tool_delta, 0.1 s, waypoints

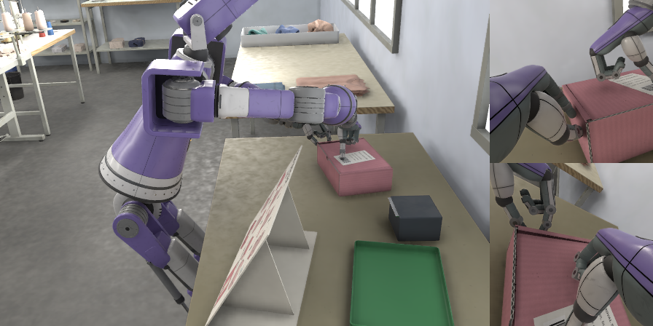R 306 701 1545, 0 100 -2, 42 2 91, 49, tips 7 -28 115, 20 35 72, 6 36 72, -10 32 67. L 247 711 1636, 45 77 -46, -89 44 -12, 5, tips 15 -32 125, 15 -61 125, 6 -44 74, -10 -40 66. Base. Camera 1579, -2 43 90, 100 5 0

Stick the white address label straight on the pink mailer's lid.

R499500499497500500486t502515506i500500500m500499501r500500500 L502500502501501500496t505498500i501504499m500500499r500500500 B500500500
